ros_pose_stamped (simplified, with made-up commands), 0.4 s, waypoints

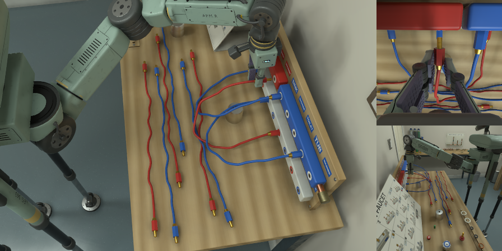R 807 61 163, 8 0 -100, 0 -100 0, 15. Base. Camera 516 -519 935, 8 51 -86, 99 -16 0
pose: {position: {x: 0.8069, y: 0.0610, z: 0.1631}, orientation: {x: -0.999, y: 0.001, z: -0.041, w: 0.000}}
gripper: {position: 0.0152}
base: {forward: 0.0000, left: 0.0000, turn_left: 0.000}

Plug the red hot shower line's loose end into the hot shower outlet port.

pose: {position: {x: 0.8150, y: 0.0615, z: 0.1639}, orientation: {x: -0.999, y: -0.004, z: -0.037, w: 0.001}}
gripper: {position: 0.0000}
base: {forward: 0.0002, left: 0.0000, turn_left: 0.000}
